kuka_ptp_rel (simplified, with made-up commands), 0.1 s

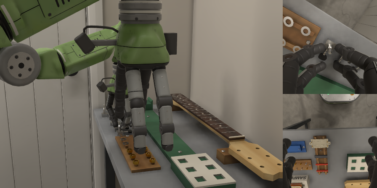R joints -16 -52 95 72 114 155 40, 371 -114 1055, 0 0 -100, 0 100 0, 126, tips 18 -74 147, 18 74 147, -18 74 147, -18 -74 147. L joints 24 -5 30 80 131 133 46, 436 359 894, 0 0 -100, -49 87 0, 16, tips 18 16 147, 18 -16 146, -18 -15 146, -18 15 146. Torso joints 823. Base. Camera 258 -579 1222, 23 94 -24, 97 -24 0

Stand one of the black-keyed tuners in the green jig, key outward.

L: PTP_REL {A1 0.00, A2 0.35, A3 -0.40, A4 -0.26, A5 0.35, A6 -0.52, A7 0.35}
L: GRIP(15.9)
